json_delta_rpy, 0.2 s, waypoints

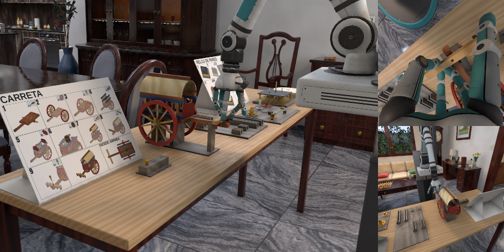R 446 12 942, 0 8 -100, 100 -2 0, 11, tips 0 -15 146, 100 -33 140, 7 11 146, -7 11 146, -92 -30 144. Base. Camera -82 1272 1276, 46 -85 -27, -88 -48 3

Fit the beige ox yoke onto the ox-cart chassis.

{"arm": {"position": {"x": 0.8, "y": 0.1, "z": 0.1}, "rotation": {"roll": 1.7, "pitch": 0.6, "yaw": 0.6}, "grip": 0.00, "thumb": {"thumb_x": 0.0, "thumb_y": 23.0, "thumb_z": -15.5}, "index": {"index_x": -0.1, "index_y": 0.1, "index_z": 0.4}, "middle": {"middle_x": -6.1, "middle_y": -19.9, "middle_z": -12.9}, "ring": {"ring_x": 5.7, "ring_y": -17.8, "ring_z": -11.4}, "little": {"little_x": 0.4, "little_y": 0.0, "little_z": 0.2}}}
